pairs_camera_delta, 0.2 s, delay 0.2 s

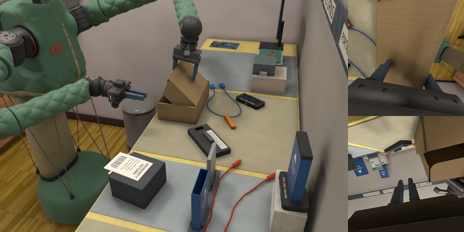R -123 -77 1185, 94 22 -25, 32 -52 79, 14. L 44 -176 1319, -11 81 57, -94 -28 21, 77. Base. Camera 711, -4 -84 -54

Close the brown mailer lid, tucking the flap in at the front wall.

R: position x=+1 y=+0 z=+0 rotation rx=+0.0 ry=+0.0 rz=+0.1 | L: position x=-12 y=+23 z=+21 rotation rx=-5.7 ry=+9.0 rz=-13.8 grip=-1 | base forward=+0 left=+0 turn_left=-0.1
